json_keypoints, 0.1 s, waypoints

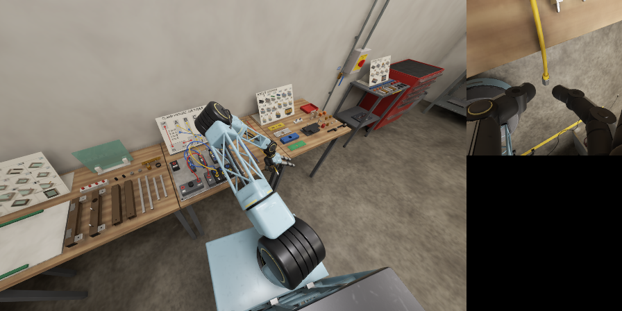R 593 -329 882, -9 -36 -93, -13 -92 37, 23, tips 0 -25 176, 30 123 159, 0 22 178, -30 125 157. Base. Head -17 49. Camera 15 180 1835, 63 -20 -75, -30 -96 0
{"arm": {"points": [603.1, -286.6, 994.0, 595.6, -309.5, 874.4, 590.0, -349.4, 890.2], "thumb": [0.0, -24.7, 175.8], "index": [30.3, 122.8, 158.8], "middle": [0.0, 21.9, 177.8], "ring": [-30.3, 124.6, 156.7]}, "base": [0.0, 0.0, 0.000], "head": [-0.301, 0.850]}

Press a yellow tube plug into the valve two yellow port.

{"arm": {"points": [612.4, -291.2, 990.1, 598.6, -312.0, 870.8, 594.2, -352.5, 886.3], "thumb": [0.0, -24.9, 175.7], "index": [30.3, 124.6, 157.2], "middle": [0.0, 22.0, 177.7], "ring": [-30.3, 124.9, 156.4]}, "base": [0.1, 0.0, -0.001], "head": [-0.298, 0.850]}
